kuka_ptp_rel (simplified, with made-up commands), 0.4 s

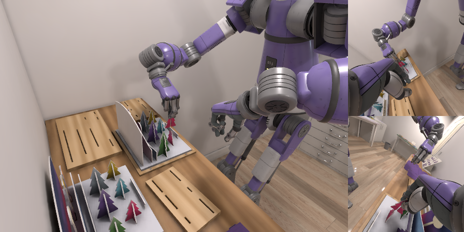R joints 56 26 -43 89 82 -82 -58, 441 -32 948, -2 9 -100, -15 98 9, 0, tips 15 39 123, 23 53 125, 6 52 125, -10 43 56. L joints 76 73 -77 115 109 -51 -53, 373 193 992, 1 -8 -100, -16 98 -8, 13, tips 15 -33 124, 23 -61 126, 6 -61 126, -10 -40 66. Torso joints 508. Base. Camera 697 573 1337, -35 -78 -52, -92 39 3

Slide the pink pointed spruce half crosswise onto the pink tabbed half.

R: PTP_REL {A1 -0.03, A2 -0.24, A3 -0.16, A4 -0.52, A5 -0.06, A6 0.07, A7 -0.49}
L: PTP_REL {A1 -0.02, A2 -0.01, A3 0.01, A4 -0.05, A5 0.04, A6 -0.01, A7 -0.06}
